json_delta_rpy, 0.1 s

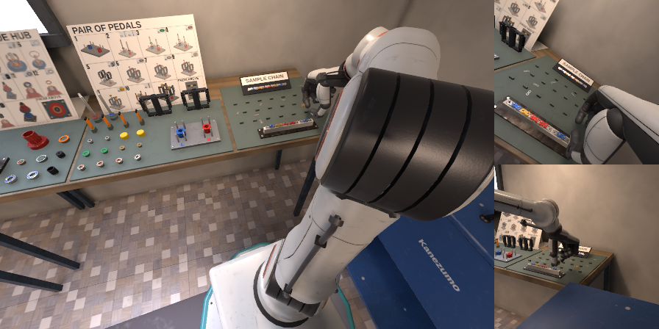R 503 -315 50, 4 5 -100, 99 -11 4, 5, tips 25 48 154, 26 86 156, 9 62 105, -14 57 94, -30 55 85. Base. Camera 11 109 510, 59 -21 -78, -36 -93 -1

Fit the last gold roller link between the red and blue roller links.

{"arm": {"position": {"x": 14.0, "y": -9.1, "z": -0.6}, "rotation": {"roll": 0.0, "pitch": 0.2, "yaw": 2.6}}}
